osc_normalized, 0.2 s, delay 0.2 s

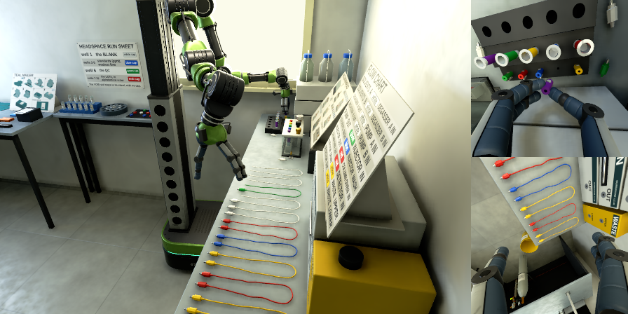R 341 -878 322, 17 -27 -95, 91 -33 26, 126, tips 0 -75 146, 12 74 147, -12 74 147. L 553 282 102, 9 -15 -98, 30 95 -11, 7, tips 0 7 142, 12 -15 146, -12 -20 147. Base. Camera 499 -1583 757, -13 87 -47, 99 13 -3

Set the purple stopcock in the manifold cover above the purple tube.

[0.002, -0.001, -0.002, 0.000, 0.000, 0.000, -1.00, 0.000, 0.000, 0.000, 0.000, 0.000, 0.000, 0.000, 0.000, 0.000, -0.007, -0.199, 0.128, -0.036, -0.055, 0.349, 1.00, 0.000, 0.000, 0.000, 0.000, 0.000, 0.000, 0.000, 0.000, 0.000, 0.000, 0.000, 0.000]
